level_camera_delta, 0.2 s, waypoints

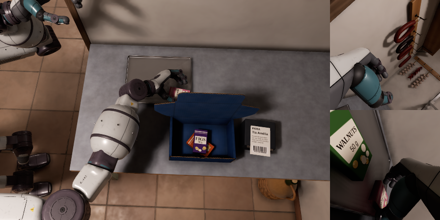R 67 1016 473, 72 68 -17, 28 -6 96, 74, tips 19 9 153, 30 103 154, 6 104 154. L -268 579 520, 89 3 -45, -45 21 -87, 40, tips 21 -28 153, 30 -88 154, 6 -88 154. Base. Camera 1044, 1 94 35, 100 -1 0

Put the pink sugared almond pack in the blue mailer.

R501503503500500500485t503505500i500500500m500500500 L501501501500500500499t500500500i500500500m500500500 B500500500
